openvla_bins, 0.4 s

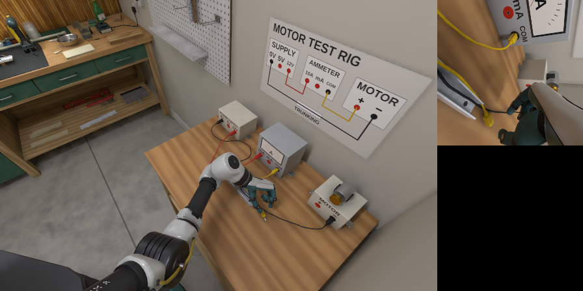R 163 215 750, 26 95 19, 89 -31 32, 16, tips 15 25 125, 15 68 125, 7 44 74, -10 40 66, -21 39 60. Base. Camera 767, -3 -65 -76

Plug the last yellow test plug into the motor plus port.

126 128 129 129 135 133 42 128 128 128 128 128 128 128 128 128 128 128 128 128 128 128 128 128 128
